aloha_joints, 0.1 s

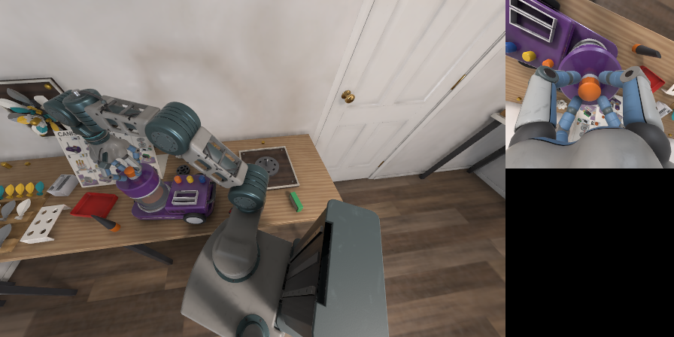R joints 84 -92 34 60 2 85 3, 542 -103 277, 1 0 -100, 100 5 1, 50, tips 0 -35 157, 35 0 158, 0 35 158, -34 0 157. Torso joints 579. Base. Head -69 52. Camera -33 93 784, 22 -57 -79, -93 -36 0
[1.463, -1.605, 0.600, 1.054, 0.041, 1.479, 0.047, 0.31, 0.000, -0.035, 0.157, 0.035, 0.000, 0.158, 0.000, 0.035, 0.158, -0.034, 0.000, 0.157, 0.579, 0.000, 0.000, 0.000, -1.204, 0.907]

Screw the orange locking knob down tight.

[1.443, -1.575, 0.578, 1.089, -0.002, 1.467, -0.418, 0.31, 0.000, -0.035, 0.157, 0.035, 0.000, 0.157, 0.000, 0.035, 0.158, -0.034, 0.000, 0.157, 0.579, 0.000, 0.000, 0.000, -1.204, 0.907]
